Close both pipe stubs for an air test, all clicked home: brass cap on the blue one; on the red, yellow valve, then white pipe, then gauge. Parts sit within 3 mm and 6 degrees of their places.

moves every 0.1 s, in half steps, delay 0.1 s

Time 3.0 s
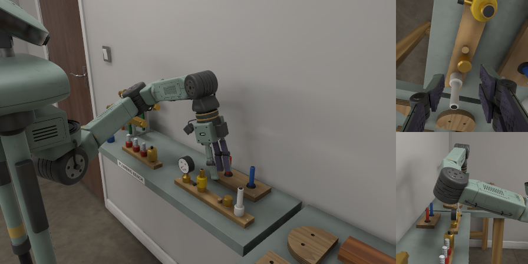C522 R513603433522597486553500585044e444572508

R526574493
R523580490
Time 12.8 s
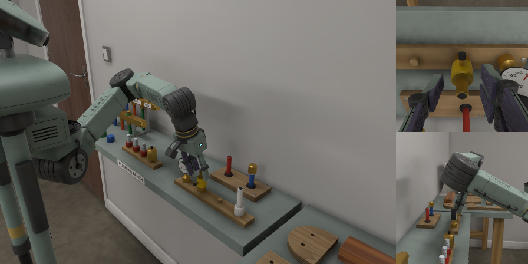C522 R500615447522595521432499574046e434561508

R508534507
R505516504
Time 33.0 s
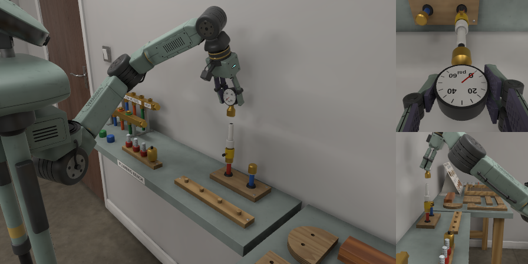C522 R526561474531591528433500574054e437546497

hold
R499516502
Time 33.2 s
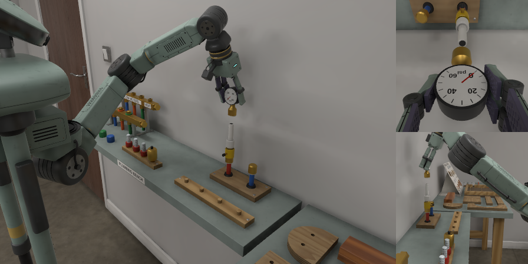C522 R526561474531591529433500574054e437546497

R499532502e503520514
R501538503501500503500e502522516
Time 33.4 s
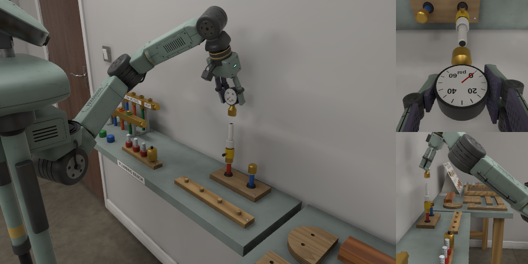C522 R526561474531591529433500574054e437547497

R500532500
R499528497
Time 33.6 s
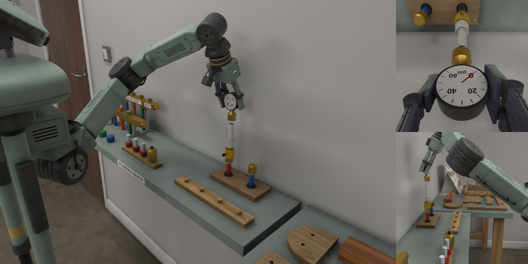C522 R526566474531591529433499574054e437549499

R498524499
R500514500
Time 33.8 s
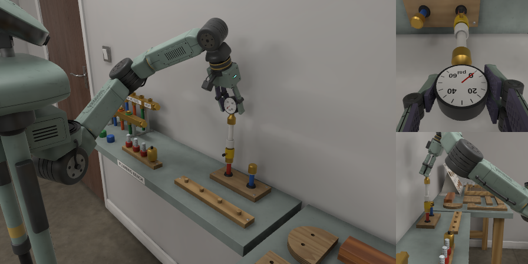C522 R526569474530591529433498574054e437550500

hold
hold
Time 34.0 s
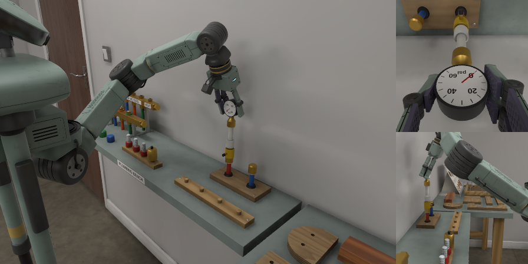C522 R526571474530591529433499574054e437551501

R500498500
R500502500
R501516503
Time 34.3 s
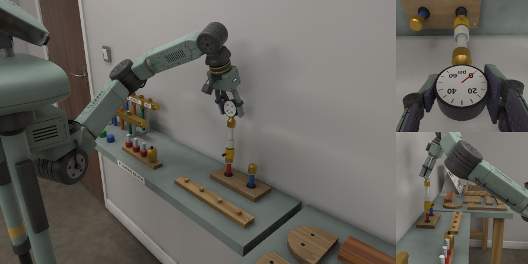C522 R526571474530591529433499574054e437551501

R501530503
R502538505497500501500
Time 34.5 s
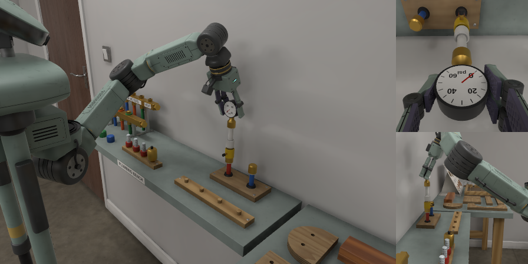C522 R526573474530591529433499574054e437552501

R504542506496500505500
R506544507
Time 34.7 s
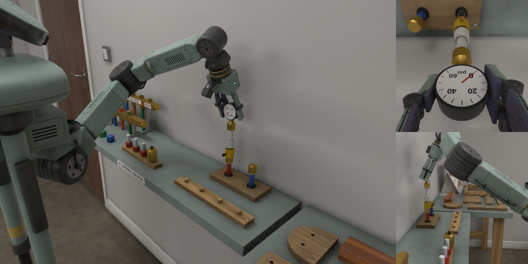C522 R526574474531591529433499574054e437552502

hold
hold
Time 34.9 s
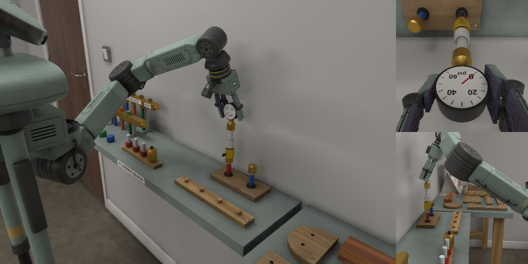C522 R526574474531591529433500574055e437553502

hold
R505526504498502504500
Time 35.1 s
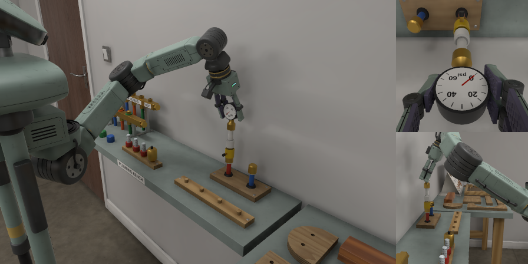C522 R526575474531591529433499574054e437553502

R502514501499502502500
R500504500500502500500
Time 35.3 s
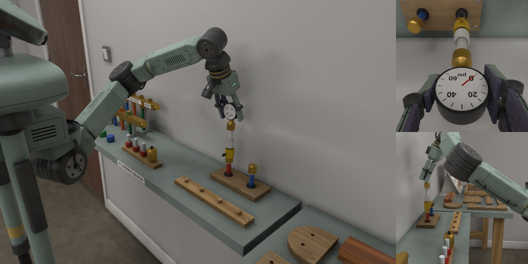C522 R526575474531591529433499574054e437553502

R498496499502502501500
R498494499
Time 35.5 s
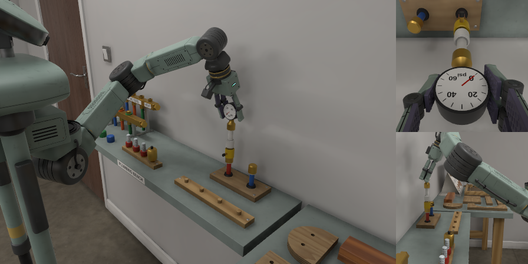C522 R526575474531591529433499574054e436553502

hold
R498492499501500498500
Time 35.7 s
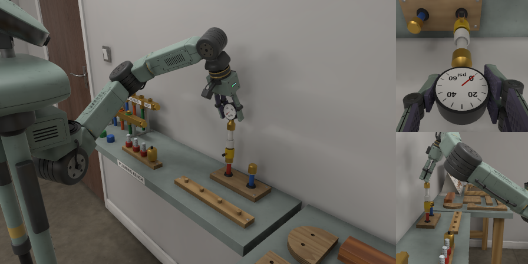C522 R526575474531591529433499574054e436553502

hold
hold
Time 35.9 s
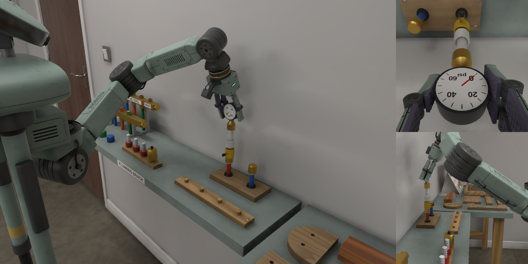C522 R526575474531591529433499574054e436553502

R498494499502500501518
hold
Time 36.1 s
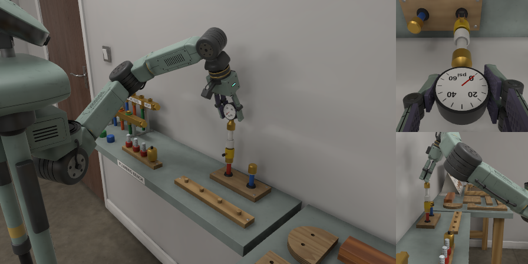C522 R526575474531591529433499574054e436553502

R498494499
hold
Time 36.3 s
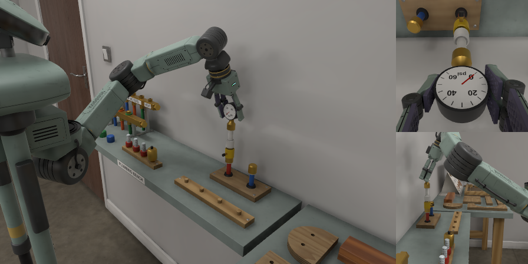C522 R526574474531591529433499574058e436552502

hold
hold
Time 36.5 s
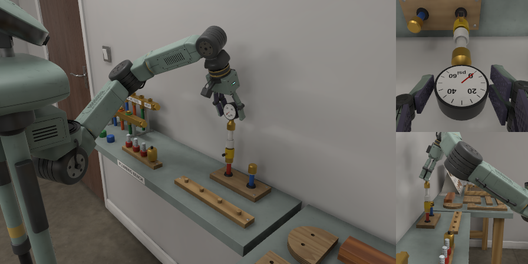C522 R526574474531590529433499574072e436552502

hold
hold
R491496490
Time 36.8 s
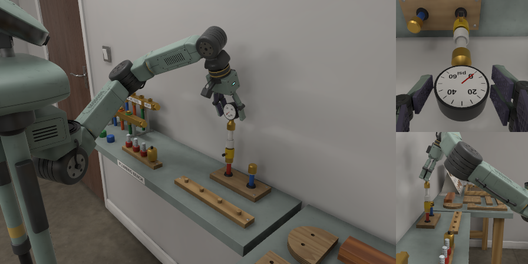C522 R526574474531590529433499574072e436552502

R479492478
R459486462
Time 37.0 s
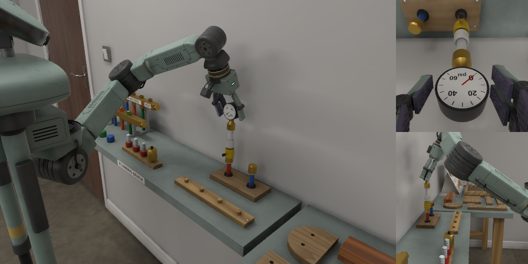C522 R525573473531591529433499574072e436552502

R448482453
R442478446
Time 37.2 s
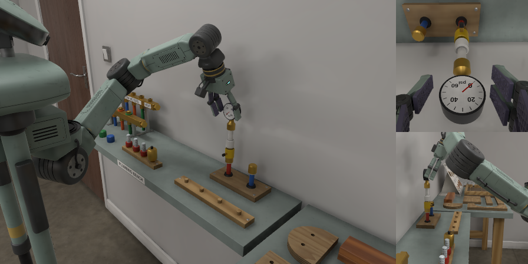C522 R520572469531590530433499574072e435550502

R444480447
R456486459
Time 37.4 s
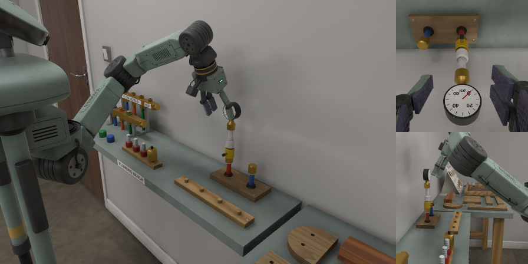C522 R514570463531590530433499574072e433548501

R471490471
R486496486
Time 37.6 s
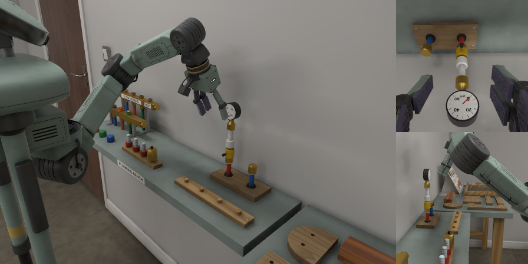C522 R510568460531590530433499574072e431546500

hold
R500500500
